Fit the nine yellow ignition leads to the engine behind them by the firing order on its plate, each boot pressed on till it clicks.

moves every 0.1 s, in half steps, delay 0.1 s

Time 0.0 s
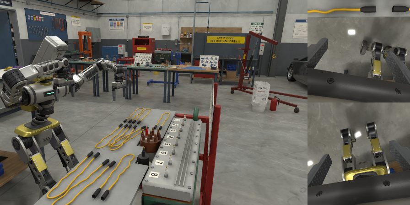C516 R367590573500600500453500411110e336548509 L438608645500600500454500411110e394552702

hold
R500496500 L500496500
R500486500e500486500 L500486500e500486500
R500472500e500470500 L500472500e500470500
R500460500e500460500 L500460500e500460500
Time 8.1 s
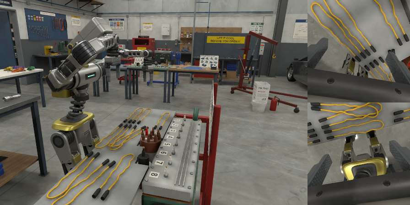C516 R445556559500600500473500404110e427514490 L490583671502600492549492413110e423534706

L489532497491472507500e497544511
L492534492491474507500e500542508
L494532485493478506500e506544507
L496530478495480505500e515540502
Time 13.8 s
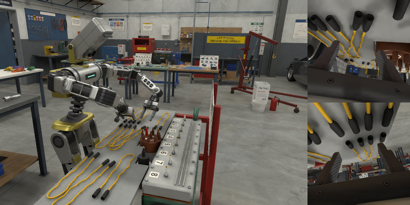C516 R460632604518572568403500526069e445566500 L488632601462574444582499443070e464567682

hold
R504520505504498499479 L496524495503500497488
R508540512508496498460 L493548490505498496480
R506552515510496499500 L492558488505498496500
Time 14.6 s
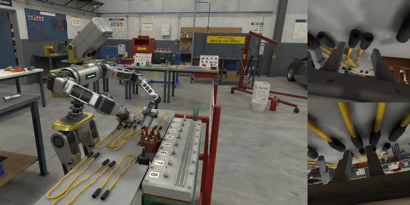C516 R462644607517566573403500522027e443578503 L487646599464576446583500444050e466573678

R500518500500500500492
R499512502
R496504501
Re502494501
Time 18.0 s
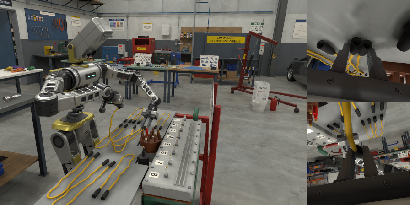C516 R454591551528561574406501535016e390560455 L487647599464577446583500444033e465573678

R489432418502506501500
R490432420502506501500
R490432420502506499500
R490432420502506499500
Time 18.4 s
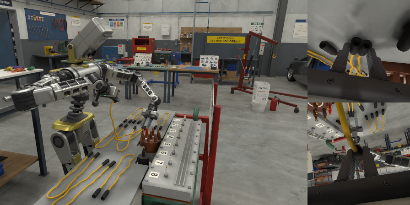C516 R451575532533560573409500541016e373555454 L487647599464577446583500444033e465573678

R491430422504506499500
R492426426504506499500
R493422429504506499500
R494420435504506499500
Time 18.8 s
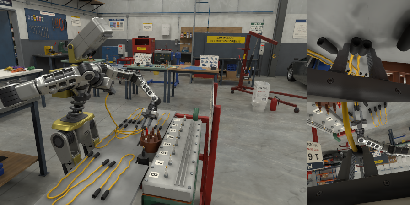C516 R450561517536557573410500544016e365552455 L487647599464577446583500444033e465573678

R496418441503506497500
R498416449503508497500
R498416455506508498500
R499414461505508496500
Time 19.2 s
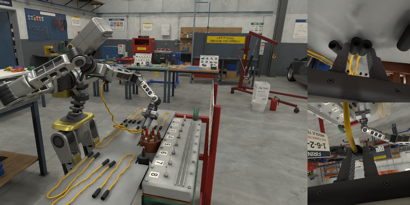C516 R449543505541554573413500549016e366551455 L487647599464577446583500444033e465573678

R500414465505508496500
R502414470505508496500
R503414474507508496500e537476500
R504414476507508496500
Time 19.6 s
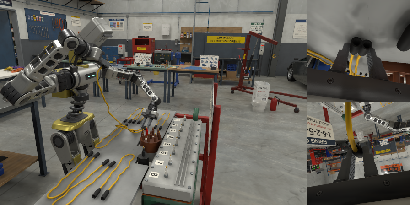C516 R449524497547549573416500554016e374548454 L487647599464576446583500444033e465573678

R502412477507508494500
R504414476507508494500
R504412476507508496500
R502414477505508496500e539454512
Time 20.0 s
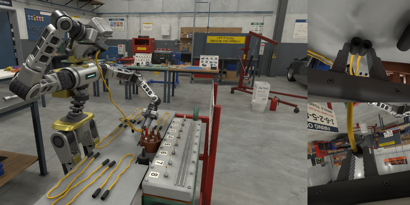C516 R450505492553543573419500559016e384541455 L487647599464576446583500444033e465573678

R502414477505508495500e533448516 L501500502500500500507
R500424479505508495500 L501502502
R501440483503506497500
R502466491
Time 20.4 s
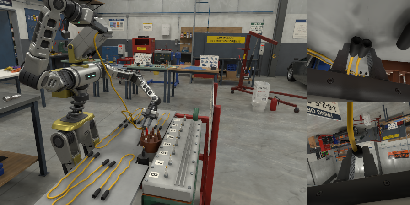C516 R450488488558538572422500563016e390532459 L487647599464576446583500445033e465573678

hold
hold
hold
R502500499
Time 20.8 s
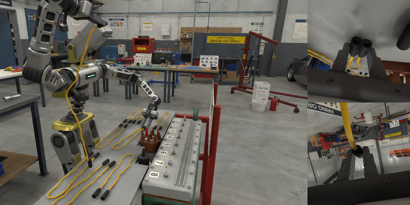C516 R450485487559538571423500564016e391530459 L487647598464576446583500444033e465573678

hold
hold
hold
hold
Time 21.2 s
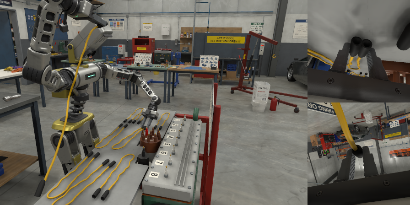C516 R450485487559538571423500563016e391530459 L487647598464576446583500444033e465573678

hold
hold
hold
hold
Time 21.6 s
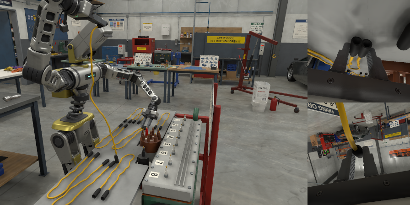C516 R450485487559538572423500563016e391530459 L487647598464576446583500444033e465573678

hold
hold
hold
hold
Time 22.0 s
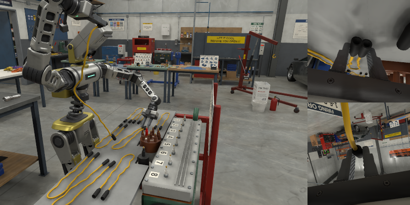C516 R450485487559538572423500563016e391530459 L487647598464576446583500444033e465573678

hold
hold
hold
hold
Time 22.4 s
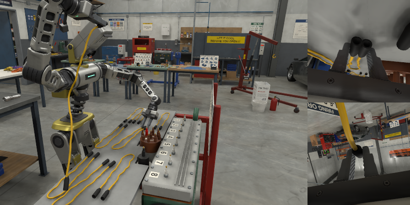C516 R450485487559538571423500563016e391530459 L487647598464576446583500444033e465573678

hold
hold
hold
hold
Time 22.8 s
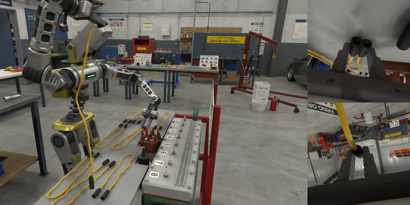C516 R450485487559538571423500563016e391530459 L487647598464576446583500444033e465573678

hold
hold
hold
hold
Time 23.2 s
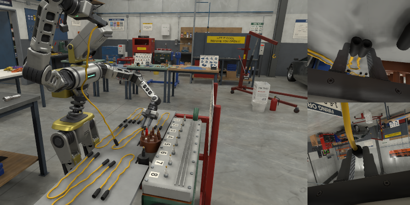C516 R450485487559538572423500563016e391530459 L487647598464576446583500444033e465573678

hold
hold
hold
hold
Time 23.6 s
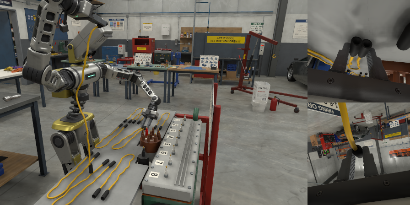C516 R450485487559538572423500563016e391530459 L487647598464576446583500444033e465573678

hold
hold
hold
hold
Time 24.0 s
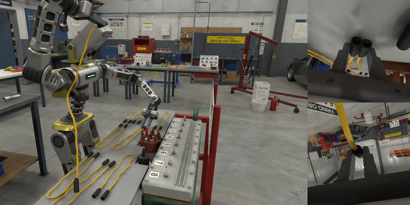C516 R450485487559538571423500563016e391530459 L487647598464576446583500444033e465573678

hold
hold
hold
hold
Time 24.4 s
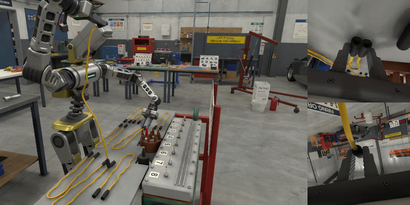C516 R450485487559538572423500563016e391530459 L487647599464576446583500444033e465573678

hold
hold
hold
hold
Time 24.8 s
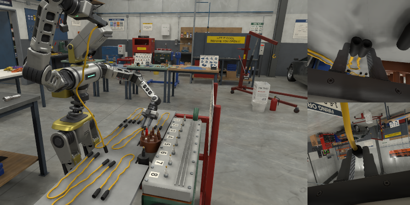C516 R450485487559538572423500563016e391530459 L487647599464576446583500444033e465573678

hold
hold
hold
hold
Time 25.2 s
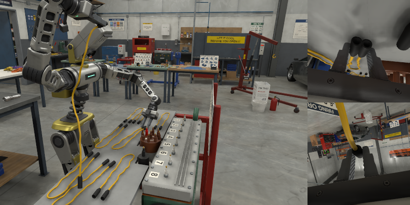C516 R450485487559538571423500563016e391530459 L487647599464576446583500444033e465573678

hold
hold
hold
hold
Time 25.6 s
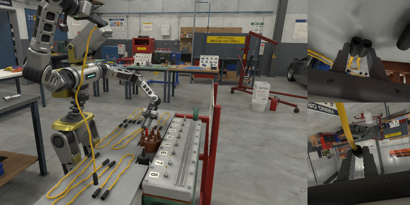C516 R450485487559538572423500563016e391530459 L487647599464576446583500444033e465573678

hold
hold
hold
hold
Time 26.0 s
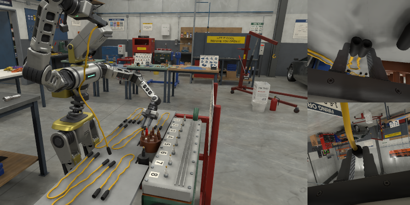C516 R450485487559538572423500563016e391530459 L487647599464576446583500444033e465573678

hold
hold
hold
hold
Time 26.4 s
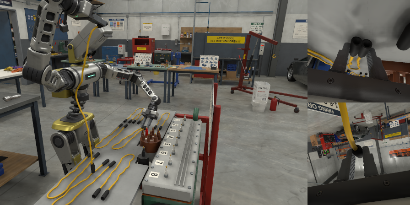C516 R450485487559538572423500563016e391530459 L487647599464576446583500444033e465573678

hold
hold
hold
hold
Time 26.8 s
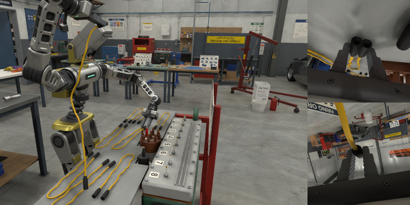C516 R450485487559538571423500563016e391530459 L487647599464576446583500444033e465573678

hold
hold
hold
hold
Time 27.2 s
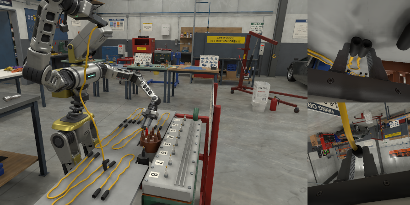C516 R450485487559538572423500563016e391530459 L487647599464576446583500444033e465573678

hold
hold
hold
hold
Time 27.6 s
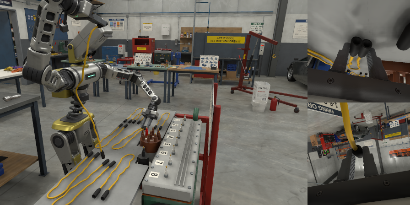C516 R450485487559538572423500563016e391530459 L487647599464576446583500444033e465573678

hold
hold
hold
hold
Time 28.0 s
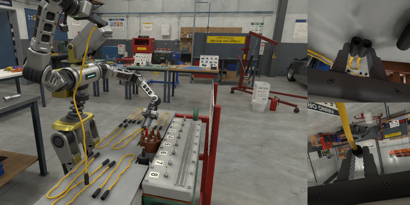C516 R450485487559538571423500563016e391530459 L487647599464576446583500444033e465573678

hold
hold
hold
hold
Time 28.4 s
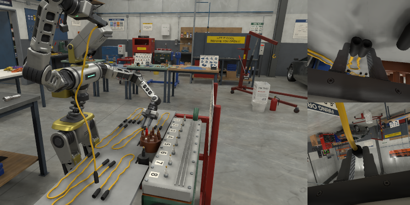C516 R450485487559538572423500563016e391530459 L487647599464576446583500444033e465573678

hold
hold
hold
hold
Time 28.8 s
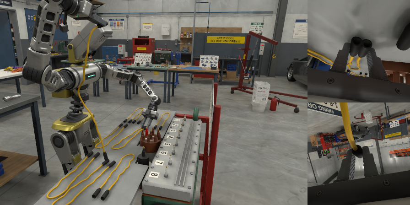C516 R450485487559538572423500563016e391530459 L487647599464576446583500444033e465573678

hold
hold
hold
hold
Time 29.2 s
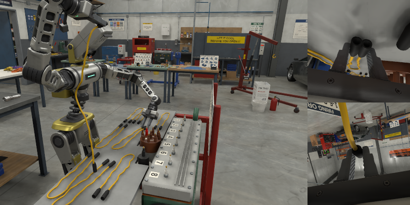C516 R450485487559538572423500563016e391530459 L487647599464576446583500444033e465573678

hold
hold
hold
hold
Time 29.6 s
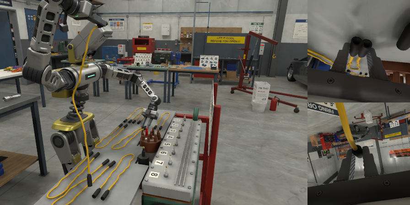C516 R450485487559538571423500563016e391530459 L487647599464576446583500444033e465573678

hold
hold
hold
hold
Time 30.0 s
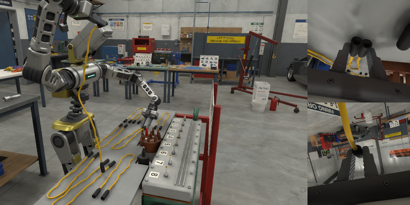C516 R450485487559538572423500563016e391530459 L487647599464576446583500444033e465573678

hold
hold
hold
hold
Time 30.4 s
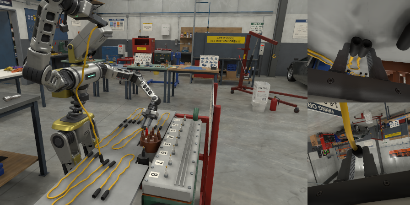C516 R450485487559538572423500563016e391530459 L487647599464576446583500444033e465573678

hold
hold
hold
hold
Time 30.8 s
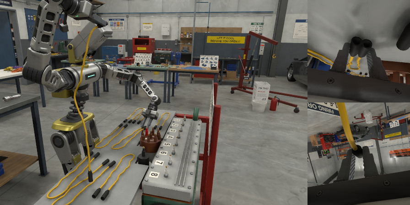C516 R450485487559538571423500563016e391530459 L487647599464576446583500444033e465573678

hold
hold
hold
hold
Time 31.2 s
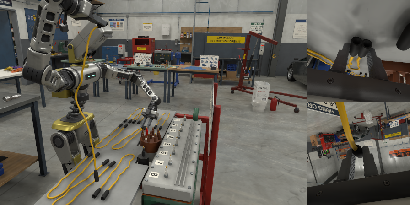C516 R450485487559538572423500563016e391530459 L487647599464576446583500444033e465573678

hold
hold
hold
hold
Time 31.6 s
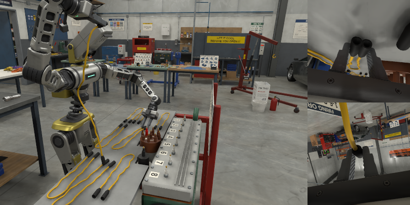C516 R450485487559538572423500563016e391530459 L487647599464576446583500444033e465573678

hold
hold
hold
hold
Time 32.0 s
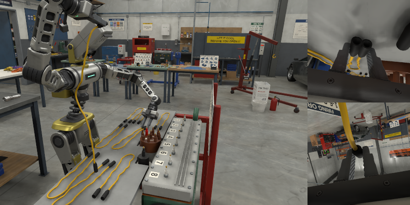C516 R450485487559538572423500563016e391530459 L487647599464576446583500444033e465573678

hold
hold
hold
hold
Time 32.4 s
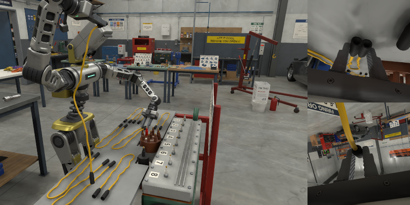C516 R450485487559538571423500563016e391530459 L487647599464576446583500444033e465573678

hold
hold
hold
hold
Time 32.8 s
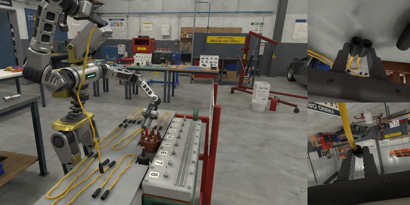C516 R450485487559538572423500563016e391530459 L487647599464576446583500444033e465573678

hold
hold
hold
hold
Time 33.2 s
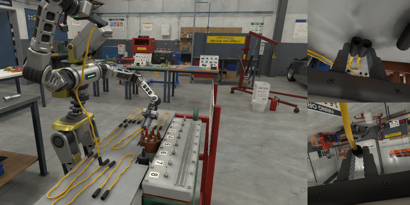C516 R450485487559538572423500563016e391530459 L487647599464576446583500444033e465573678

hold
hold
hold
hold
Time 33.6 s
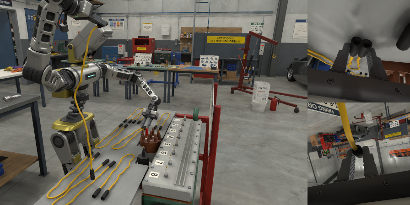C516 R450485487559538571423500563016e391530459 L487647599464576446583500444033e465573678

hold
hold
hold
hold
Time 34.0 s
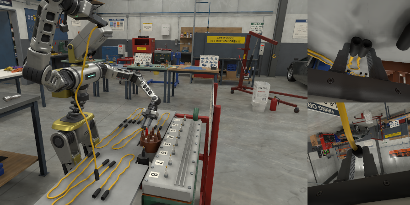C516 R450485487559538572423500563016e391530459 L487647599464576446583500444033e465573678

hold
R507502525495508504500 L500502500500500500517
R513504553490514509500
R516506579485520514500
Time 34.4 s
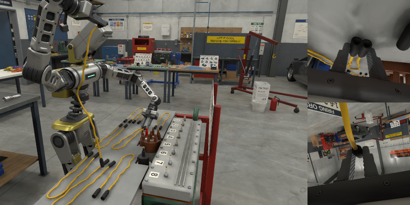C516 R451486490561541568425500566016e391529460 L487647599465577446583500445049e465573678

R519508590484526517500 L500496500
R518512593484528517500 L500472500
R518516586485526519500 L501444504501500498500e498466515
R515522577485526521500 L501422512509500493500
